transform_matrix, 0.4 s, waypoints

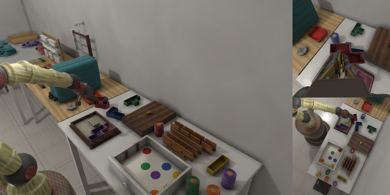R 566 217 166, 56 27 -79, 44 -90 1, 2. Base. Camera -39 -839 880, 60 60 -52, 68 -73 -6
matrix: 0.704 0.439 0.558 0.566 0.348 -0.898 0.268 0.217 0.619 0.006 -0.785 0.166; gripper: 0.002
base: 0.000 0.000 0.000

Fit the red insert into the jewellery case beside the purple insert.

matrix: 0.790 0.006 0.613 0.454 0.015 -1.000 -0.009 0.188 0.613 0.016 -0.790 0.156; gripper: 0.000
